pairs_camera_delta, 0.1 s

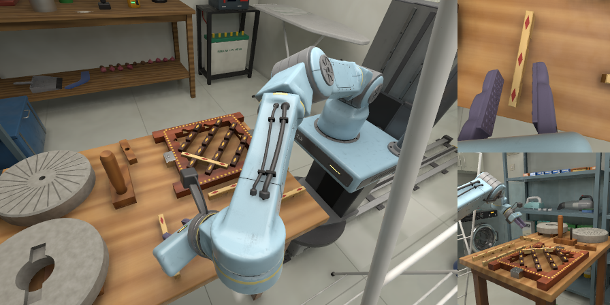R -83 139 426, -55 15 82, 70 -45 55, 31. Base. Camera 492, 6 -73 -68

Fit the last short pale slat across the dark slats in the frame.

position x=-19 y=+11 z=+19 rotation rx=+0.2 ry=+0.3 rz=-0.3 | base forward=+0 left=+0 turn_left=+0.0
